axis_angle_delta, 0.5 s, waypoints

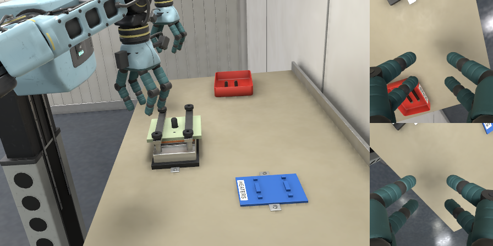R 322 -286 246, 0 0 -100, 81 -59 0, 37, tips 18 -27 131, 19 27 131, -19 26 131, -19 -26 131. L 336 206 245, 1 0 -100, -91 42 -1, 37, tips 19 27 131, 19 -27 131, -19 -26 131, -19 27 131. Base. Camera 459 -1001 530, -7 90 -42, 99 4 -9

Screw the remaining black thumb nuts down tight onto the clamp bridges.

done
